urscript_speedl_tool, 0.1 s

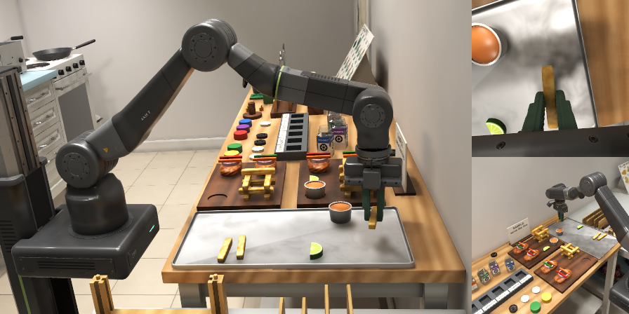R 239 520 1008, 0 100 -1, 95 0 -32, 14. Base. Camera 580, -3 34 94, 100 9 0

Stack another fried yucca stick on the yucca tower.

speedl(in_tool([0.080, -0.217, -0.064, -0.04, -0.03, 0.89]), a=5)
rq_move(225)
set_base([0.000, 0.000, 0.00])
